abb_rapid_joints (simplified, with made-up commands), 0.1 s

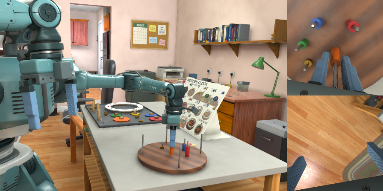R joints 140 51 -109 118 -60 91 -117, 364 -199 283, 12 0 -99, 0 100 0, 110. L joints 84 54 -85 90 -93 90 49, 501 313 68, 0 0 -100, 24 -97 0, 23. Torso joints 322. Base. Camera 718 -620 424, -34 92 -17, 94 35 3
T_ROB_R: MoveAbsJ [139.7,51.3,-109.0,118.4,-60.2,91.4,-117.0], v10, fine, tool0;
T_ROB_R: g_MoveTo 110.0;
T_ROB_L: MoveAbsJ [83.8,54.4,-85.0,89.8,-93.5,90.2,49.3], v10, fine, tool0;
T_ROB_L: g_MoveTo 23.0;
Set_torso [322.4];
Set_base [0.0,0.0,0.0];

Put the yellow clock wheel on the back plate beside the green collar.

T_ROB_L: MoveAbsJ [87.6,54.2,-83.0,89.7,-91.3,95.2,49.3], v300, fine, tool0;
Set_base [-0.2,0.0,0.0];
